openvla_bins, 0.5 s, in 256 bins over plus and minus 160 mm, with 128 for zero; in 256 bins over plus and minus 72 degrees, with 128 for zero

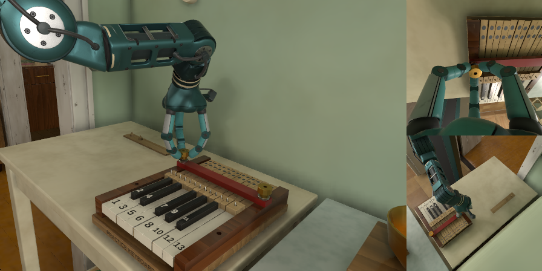R -44 35 699, -2 98 22, 31 22 -92, 20, tips 0 -17 152, 16 9 152, -17 10 152. Base. Camera 358, 6 -94 -33

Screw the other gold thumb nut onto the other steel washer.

128 128 128 123 212 157 9 128 128 128 128 128 128 128 128 128 128 128 128
